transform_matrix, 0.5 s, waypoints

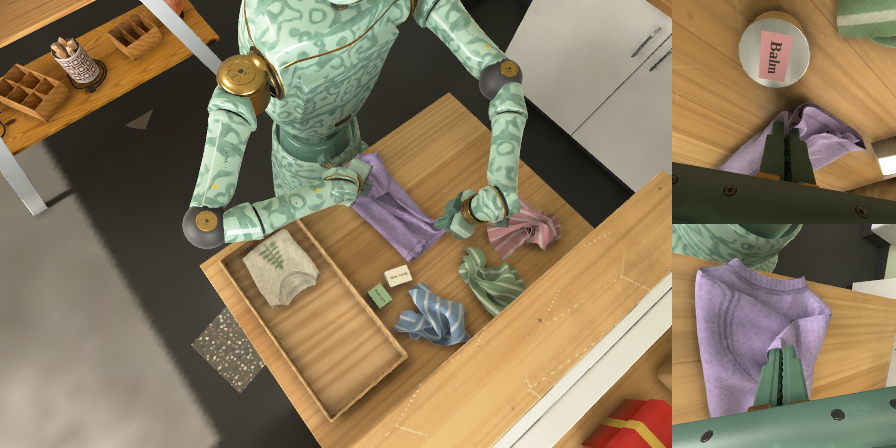R 359 -86 52, -20 54 -82, -28 76 58, 2. L 578 -2 42, -31 -23 -92, 46 -88 6, 3. Base. Camera 699 -430 1011, -28 20 -94, 61 79 -1
right matrix: -0.937 -0.284 -0.203 0.359 -0.349 0.764 0.542 -0.086 0.002 0.579 -0.815 0.052; gripper: 0.002
left matrix: 0.832 0.463 -0.307 0.578 0.409 -0.884 -0.226 -0.002 -0.376 0.063 -0.924 0.042; gripper: 0.003
base: 0.000 0.000 0.000

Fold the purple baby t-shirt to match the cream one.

right matrix: -0.925 -0.308 -0.221 0.360 -0.379 0.754 0.536 -0.101 0.001 0.580 -0.815 0.044; gripper: 0.000
left matrix: 0.642 0.719 -0.268 0.580 0.692 -0.693 -0.202 -0.013 -0.331 -0.055 -0.942 0.035
